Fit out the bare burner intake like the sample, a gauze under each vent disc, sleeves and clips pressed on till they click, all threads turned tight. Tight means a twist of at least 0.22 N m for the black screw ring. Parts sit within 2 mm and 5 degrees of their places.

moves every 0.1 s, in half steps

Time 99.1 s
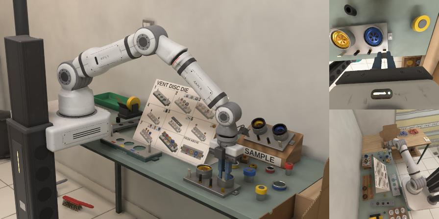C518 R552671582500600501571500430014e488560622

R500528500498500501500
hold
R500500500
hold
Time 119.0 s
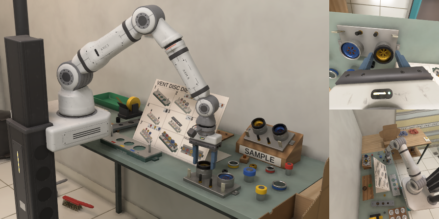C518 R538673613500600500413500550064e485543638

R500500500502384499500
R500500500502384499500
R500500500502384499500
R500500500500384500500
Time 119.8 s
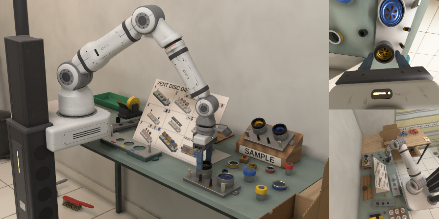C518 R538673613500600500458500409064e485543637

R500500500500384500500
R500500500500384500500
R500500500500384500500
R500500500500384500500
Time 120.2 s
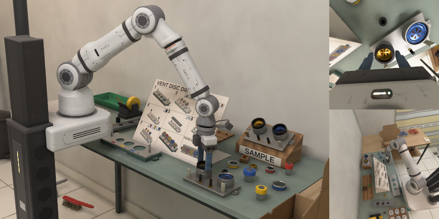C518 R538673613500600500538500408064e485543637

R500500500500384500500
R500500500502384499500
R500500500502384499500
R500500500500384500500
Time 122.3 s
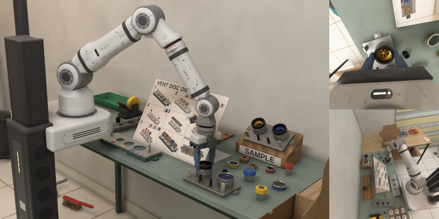C518 R538673613500600500588500547056e485543637

R498500501498616501500
R498500501498616501500
R497500500498616501500
R497498500500616503500
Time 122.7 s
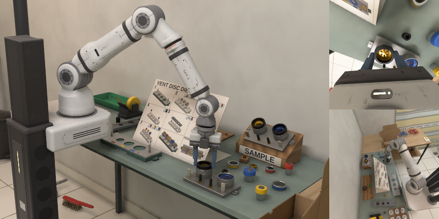C518 R539673613500600500594499467056e485543638

R497498500501616502500
R497498500501616502500
R496498501500616503500
R496498501500616503500
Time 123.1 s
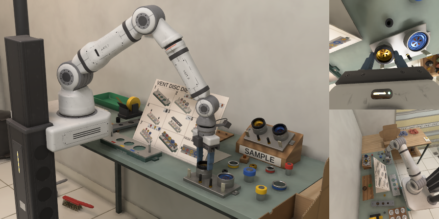C518 R539673613500600500539500408056e485543637

R496498501500616503500
R496498501501616502500
R496498501501616502500
R497498503500618503500
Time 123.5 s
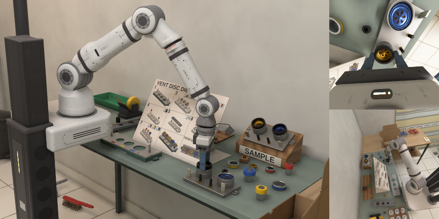C518 R539673613500600500459500409056e485543637

R497498503500618503500
R497498503500616500500
R497498503500616500500
R497498503500616500500
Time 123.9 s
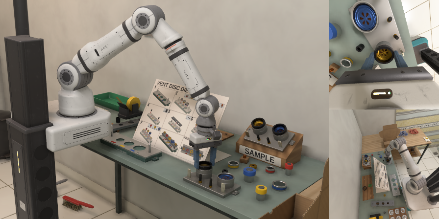C518 R538673613500600500405500469056e485543637

R498498501501616502500
R498498501501616502500
R498498501498616501500
R498498501498616501500
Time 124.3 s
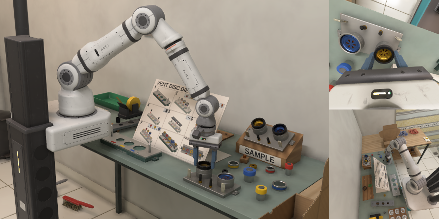C518 R539673613500600500413500549056e485543637

R497498503498616501500
R497498503501616502500
R497498503501616502500
R497498503500616500500
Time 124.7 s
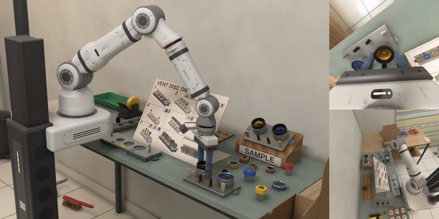C518 R539673613500600500477500597056e485543637

R497498503500608500510
R497498503501570502508
R497498503501528502500
hold
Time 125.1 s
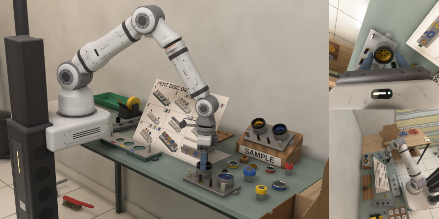C518 R538673613500600500518500598064e485543637

R502500499498492501500
R500500500500454500500
R500500500500412500500
R500500500502388499500
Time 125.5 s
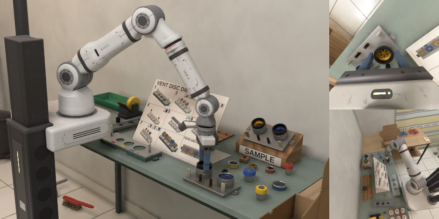C518 R538673613500600500477500597064e485543637

R500498500502384499500
R500498500500384500500
R500500500500384500500
R500500500502384499500
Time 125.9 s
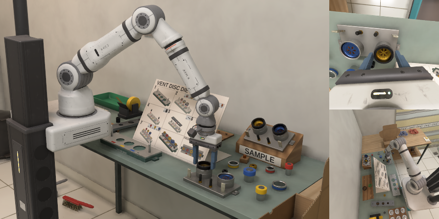C518 R538673613500600500413500549064e485543638

R500500500502384499500
R500500500500384500500
R500500500500384500500
R500500500500384500500
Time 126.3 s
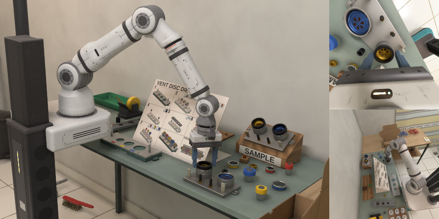C518 R538673613500600500405500469064e485543638

R500498500502384499500
R500498500502384499500
R500500500500384500500
R500500500500384500500
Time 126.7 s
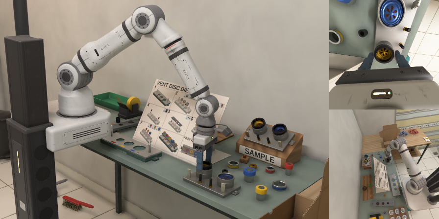C518 R538673613500600500458500409064e485543637

R500500500500384500500
R500500500500384500500
R500500500500384500500
R500500500502384499500
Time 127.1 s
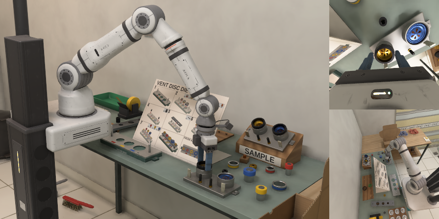C518 R538673613500600500539500408064e485543638

R500500500502384499500
R500500500500384500500
R500500500500384500500
R500498500500384500500
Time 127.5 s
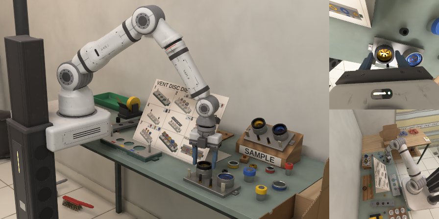C518 R538673613500600500594500466064e485543637

R499498498500384500500
R498500501500384500500
R498500501502384499500
R500500500502384499500
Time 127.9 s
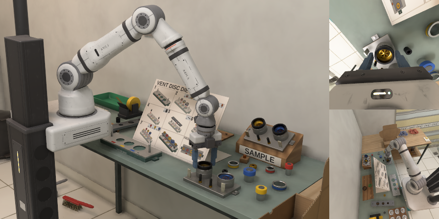C518 R538673613500600500589500546064e485543638

R502500499502392499500
R500500500500430500500
R500500500500472500500
hold
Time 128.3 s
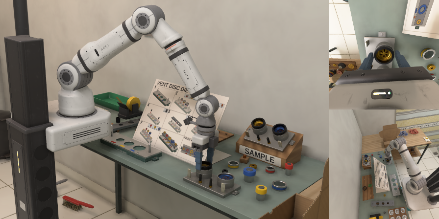C518 R538673613500600500562500579064e485543637

R500500500500500500488
hold
hold
hold
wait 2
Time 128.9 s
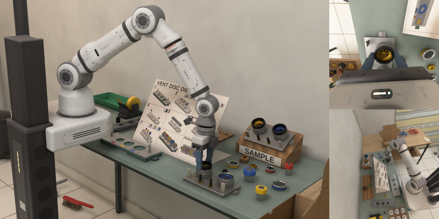C518 R538673613500600500562500578056e485543637

R500498500500546500500
R500498500500592500500
R500498500500616500500
R500498500498616501500
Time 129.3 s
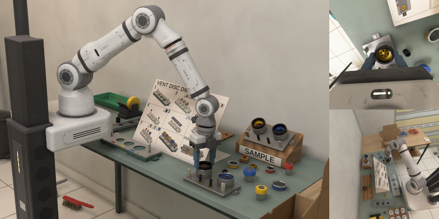C518 R538673613500600500593500537056e485543637

R499498498498616501500
R499498498498616501500
R497498500498616501500
R497498500498616501500
